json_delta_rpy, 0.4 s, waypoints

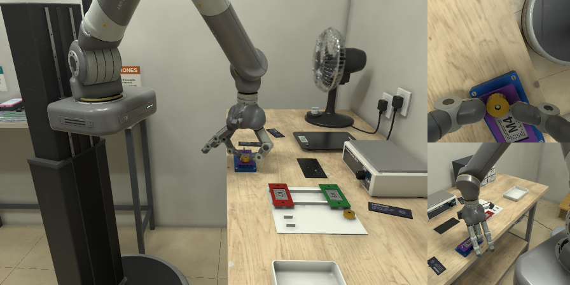R 473 125 41, 0 0 -100, -99 13 0, 26, tips 0 -26 158, 30 124 157, 0 23 160, -30 122 159. Camera 705 -758 459, -33 87 -38, 94 35 -1

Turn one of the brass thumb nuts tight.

{"arm": {"position": {"x": 0.5, "y": 0.8, "z": -0.2}, "rotation": {"roll": 0.0, "pitch": 0.0, "yaw": 34.8}, "grip": 0.10, "thumb": {"thumb_x": 0.0, "thumb_y": 3.9, "thumb_z": 0.0}, "index": {"index_x": 0.0, "index_y": -0.1, "index_z": 0.3}, "middle": {"middle_x": 0.0, "middle_y": -5.0, "middle_z": 0.0}, "ring": {"ring_x": 0.0, "ring_y": 2.9, "ring_z": -2.8}}}
